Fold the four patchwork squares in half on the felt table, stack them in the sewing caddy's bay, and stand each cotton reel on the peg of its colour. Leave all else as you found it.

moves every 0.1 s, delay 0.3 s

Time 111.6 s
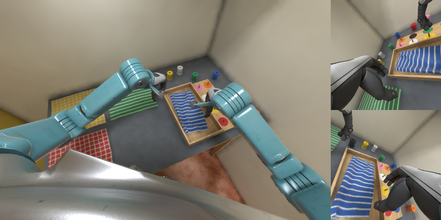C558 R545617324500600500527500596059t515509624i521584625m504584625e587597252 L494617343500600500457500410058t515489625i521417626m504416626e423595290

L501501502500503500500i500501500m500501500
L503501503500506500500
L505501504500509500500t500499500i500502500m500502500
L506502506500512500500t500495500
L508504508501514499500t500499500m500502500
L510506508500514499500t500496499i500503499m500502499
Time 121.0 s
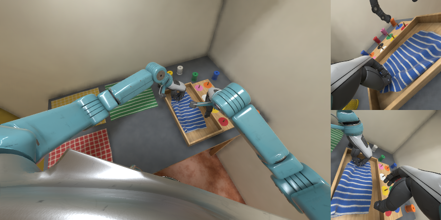C558 R545617324500600500527500596059t515509624i521584625m504584625e587597252 L516642354497600499406497466000t517454622i521442627m504452622e441589301

L500495500i500494500
L500496500t500507500m500495500
Lt500502500i500497500
hold
hold
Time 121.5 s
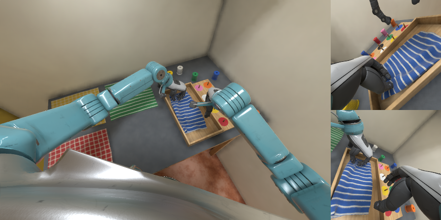C558 R545617324500600500527500596059t515509624i521584625m504584625e586597252 L516640354497600499406497466015t515468625i521440625m504437626e441589301

L500497500i500499500
L499493500t500502500i500497500m500498500
L499487500500499499500t500503500m500497500
L498482500500497499500t500502500m500498500
L497479499500495499500t500505500i500496500m500495500
L495479498500492499500t500502500i500498500m500498500
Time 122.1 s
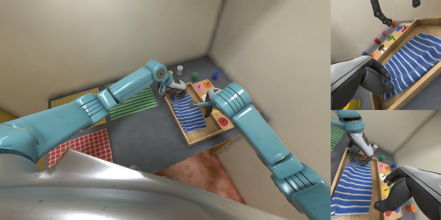C558 R545617324500600500527500596059t515509624i521584625m504584625e586597252 L516639354497600499406497466019t515470625i521436625m504436626e440589302

L493480496500489499500t500506500i500494500m500494500
L491481495501486499500t500501500i500498500m500499500
L488483494501483499500t500506500i500494500m500494500
L487485493500482500500t501502500i500499500m500499500
L486487493500483500500t501507500i500494500m500494500
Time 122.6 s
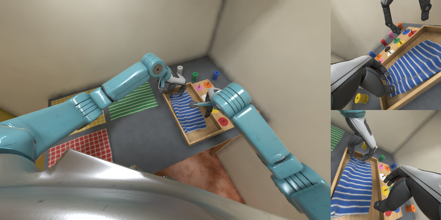C558 R545617324500600500527500596059t515509624i521584625m504584625e587597252 L514628353499600499411499455029t515475625i521431625m504431626e436588301

L485489493500484500500t500502500i500499500m500499500
L484491492500484500500t500506500i500494500m500494500
L483492492500484500500t500501500i500499500m500499500
L482493491500485500500t500506500i500493500m500493500e488503493
L481494490500486500500t500501500i500499500m500499500
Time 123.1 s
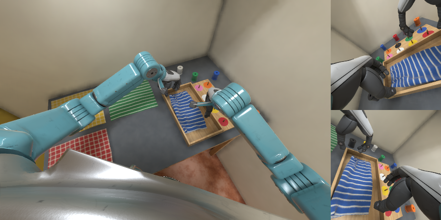C558 R545617324500600500527500596059t515509624i521584625m504584625e586597252 L507621350500600500428500431042t515482625i521425625m504425626e429591297

L481496489500487501500t500506500i500494500m500494500
L483497490499488501500t500502500i500499500m500499500
L487499493499492500500t500505500i500496500m500496500
L492500497500495500500
L497501498
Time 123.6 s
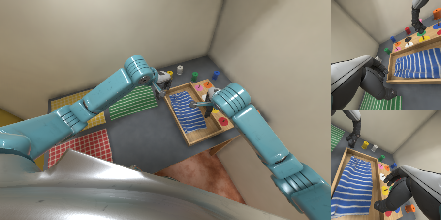C558 R545617324500600500527500596059t515509624i521584625m504584625e587597252 L499617345500600500447500415050t515486625i521420625m504420626e424593293

hold
L500500500i500499500
hold
hold
B500499503
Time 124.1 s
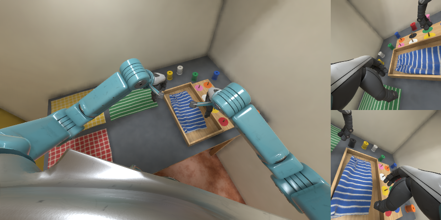C558 R545617324500600500527500596059t515509624i521584625m504584625e586597252 L494617343500600500457500410059t515491625i521416625m504416626e422594291

B501498512
B501497524
L500500500 B502496537
B503495548
B504493558
B504492565
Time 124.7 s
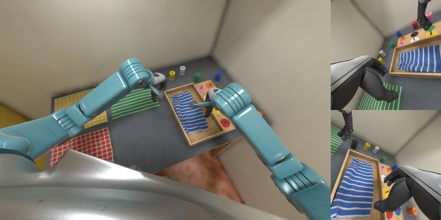C558 R545617324500600500527500596059t515509624i521584625m504584625e586597252 L494617343500600500457500410060t515491625i521416625m504416626e421594291

B505491571
B505491575
B505491576
B505492575
B505492572
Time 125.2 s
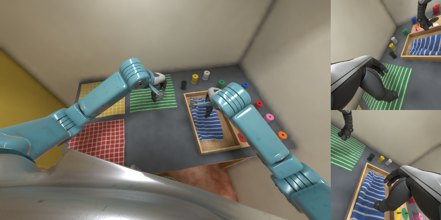C558 R545617324500600500527500596059t515509624i521584625m504584625e586597252 L494617343500600500457500410060t515491625i521416625m504416626e422594291

B504492567
B504493560
B503494551
B502495540
B502496528
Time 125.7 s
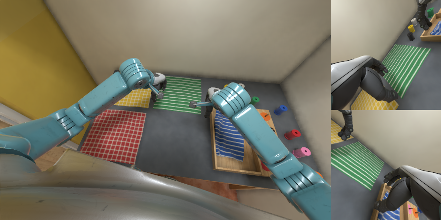C558 R545617324500600500527500596059t515509624i521584625m504584625e586597254 L494617343500600500457500410060t515491625i521416625m504416626e420594289

B501498516
hold
hold
hold
hold
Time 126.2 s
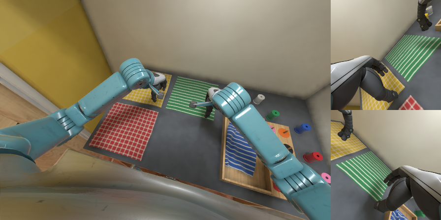C558 R545617324500600500527500596059t515509624i521584625m504584625e586597252 L494617343500600500457500410060t515491625i521416625m504416626e421594291

hold
hold
R501501502i500501500m500501500 L501501501t500501500m500499500
R502502504t501498500i500503500m500503500 L503502503t500503500i500497500m500497500
R504503508t501497500 L507504507500499500500
R506505512 L510505510500498500500m500497500
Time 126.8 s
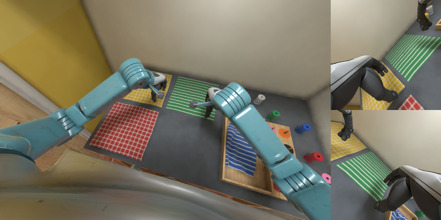C558 R545617324500600500527500596059t515509624i521584625m504584625e587597252 L494617343500600500457500410060t515491625i521416625m504416626e422594291

R507507516t500496500i500504500m500504500 L512507512500497500500t500503500i500497500m501496500
R508508517501501500500t500498500i500502500m500502500 L513508514
R509508518t500495500i500505500m500505500 L514508515501498500500t500505500i500495500m500495500
R509508518t500498500i500502500m500502500 L514508515501497499500t500503500i500497500m500497500
R509508518t500494500i500506500m500506500 L514508515501497499500t500506500i500494500m500495500
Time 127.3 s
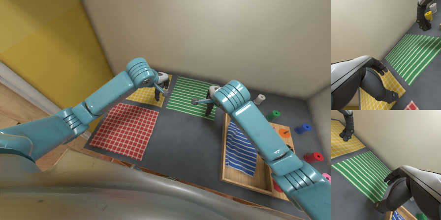C558 R548619329500600500527500596066t515506624i521587625m504587625e587596253 L498619346500600500459500409066t515494625i521413625m504412626e426595292

R509508518500501500500t500497500i500502500m500502500 L514508515500497500500t500503500i500497500
R509508518t500493500i500506500m500507500 L514508514500498500500t500506500i500494500m500494500
R509508518501501500500t500497500i500502500m500502500 L514507515501498500500i500497500m500497500
R508508518t500493500i500507500m500507500 L514508514501497500500t500506500i500494500m500494500
R508508518t500497500i500503500m500503500 L515508515501497499500i500497500m500497500
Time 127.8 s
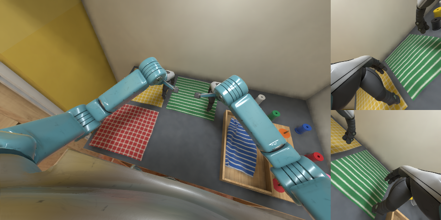C558 R552623337500600500528500596076t515501624i521593625m504593625e586594256 L504623354500600501463501407078t515500625i521407626m504407626e435594295

R509508518t500494499i500506500m500507500 L515508514500498499500t500505499i500495499m500494499
R509508518t500497500i500503500m500504500 L514507515501498500500
R508507516501501500500t500495499i500505499m500506500 L512507513501497500500t501504499i500496499m500495500
R507506514t500498500i500501500m500502500 L511506511t501502500i500498500m500498500
R505504510t500497499i500502499m500503499 L508504508t500503499i500498499m500497500
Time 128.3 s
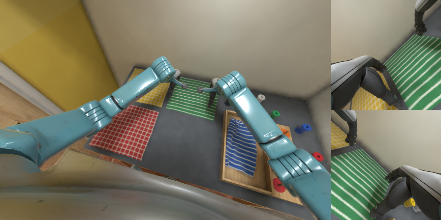C558 R557627348500600501529499596092t515493624i521600625m504600625e584592260 L512627362501600501467501406093t515507624i522399625m504400626e445593298

R503503506m501502500 L504503505500499500500
L502501502
hold
hold
hold
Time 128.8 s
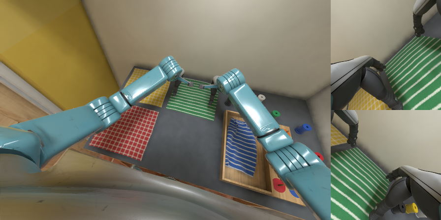C558 R560630354500600501530499596096t515488623i521605624m504606625e583590263 L517630367500600501470501405096t515512623i522397625m504394625e451590299

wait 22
R503509502 L501509502
R506518503 L503518504
R507521503 L504522505
R507519503 L504519504501500500500
R506517503e501499500 L503516503
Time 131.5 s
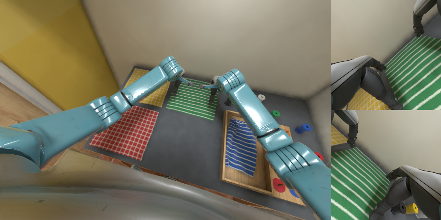C558 R560630354500600502530498596096t515488623i522606624m505607626e582590263 L517630368500600501471501404096t515512623i521399626m504394625e452590299

R504514502 L501514502
R503511501501500499500 L501511502
R500508500 L501508500
R500506500500500500500 L500506500
R500504500 L500504500
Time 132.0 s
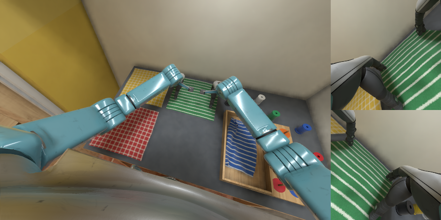C558 R563641356500600502530498596096t515488623i522606624m505607626e582590263 L519641370500600502471502404096t515512623i521399626m504394625e455591298

L500502500
hold
hold
hold
Rt500502501i500499501m499497500 Lt500498501i500497499m500502500
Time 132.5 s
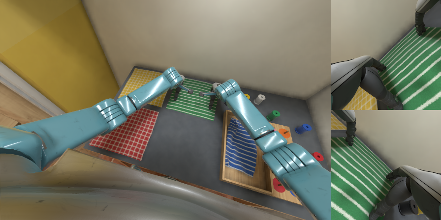C558 R564644356501600502530498596096t515488623i522606624m504607626e581591263 L519644370500600502470502404096t515512623i521399626m504394625e456591298

hold
Rt500503502i500495502m500499500 Lt500497501i500499500m500503500
Rt500503501 Lt500497501
Rt500507502i499493502m500499500 Lt500497501m500502500
Rt500512503i499492501m500496500 Lt500497501
Rt500517503i499489501m500494500 Lt500498501
Rt501523503i500487501m500492500 Lt500492502i500504501m500503500
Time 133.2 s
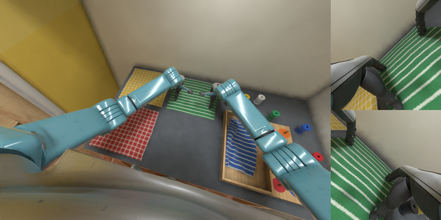C558 R564644356501600502530498596096t515490624i521601626m504605626e581591263 L519644370500600502471502404096t515510624i521398625m504396625e456591298

Rt500497499i501507499m500499500 Lt500498500i500501500m500502500
Rt501491498 Lt500493502i500503501m500503501
Ri500510498m500501500 Lt500498500i500500499m500502500
Rt501491498i500502499 Lt500495501i500502500m500502500
Rt500495498 Lt500498500i500499500m500501500
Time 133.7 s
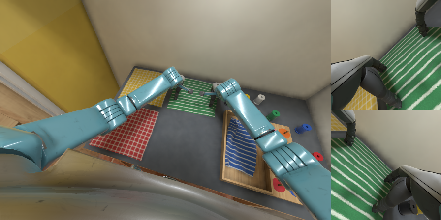C558 R564643356500600502530498596080t515501626i521594627m504599625e581590263 L519644370500600502471502404093t515507624i521400626m504399625e456591298

Lt500495501i500497499m500501500
Rt500500499 Lt500488502i500501500m500504500
R500501500t500508502i500496501m500497500 Lt500480502i499507501m500507500
Rt500512503i500494501m500496500
Rt500509502i500496500 Lt501488501i500501500
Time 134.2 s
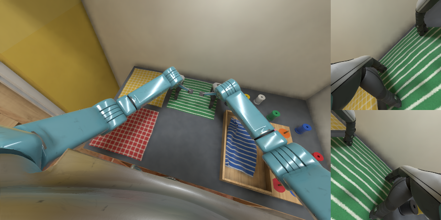C558 R564644356501600502530498596093t515491623i521599626m504599625e581591263 L519644370500600502471502404089t515506625i521403627m504402625e456591298

Rt500506501i500499500m500499500 Lt501497500i500496499m500501500
Rt500499500i500505499m500503500 Lt501502499i501493498m500499500
Ri500503499m500500499 Lt501503499i501492498
Rt500500499m500501500 Lt500505499m500498500
Rt500502500i500499500m500498500 Lt500509499i500488497m500497500
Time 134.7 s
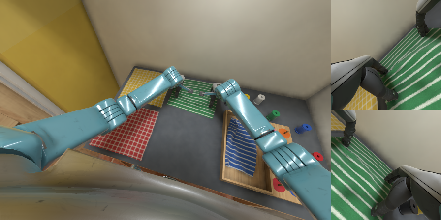C558 R564644356500600502530498596083t515496625i521594626m504596625e581591263 L519643370500600502470502404067t515492626i520413629m504408625e456591298

Rt500503500i500498500m500498500 Li500491497
Rt500512502i500492501m500494500
Rt500504501i500499500m500499500 Li500495498
Rt500510501i500496500m500498500
Rt500500499i500503499m500503500
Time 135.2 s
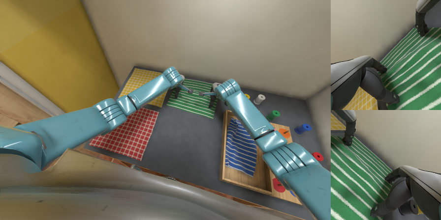C558 R563644356500600502530498596085t515495624i521596626m504595625e581591263 L519643370500600502470502404079t515499625i521405627m504405625e456591298

Lt501499500i500493498m500501500
Lt501490501i500499500m500504500
Ri500502500 Lt501479500i500506501m500508500
Lt501474500i500511502m500509500
L500502501t500506499i501493498m500496500
